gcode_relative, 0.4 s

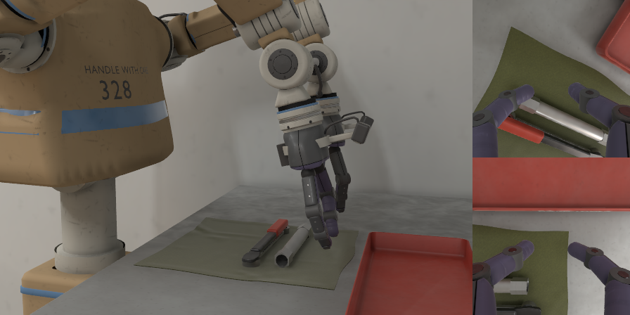R 455 -120 72, 26 -1 -97, -4 -100 0, 36, tips 0 -27 146, 0 26 147. L 435 77 72, 14 -2 -99, 52 -85 9, 36, tips 0 26 146, 0 -26 147. Base. Camera 559 -875 286, -30 94 -15, 95 30 0

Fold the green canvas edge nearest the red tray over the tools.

T1 G91 G1 X0.0 Y0.0 Z0.0 A0.0 B0.0 C0.0 S36.2
T2 G91 G1 X18.4 Y28.3 Z0.0 A5.5 B-4.1 C-21.4 S35.8
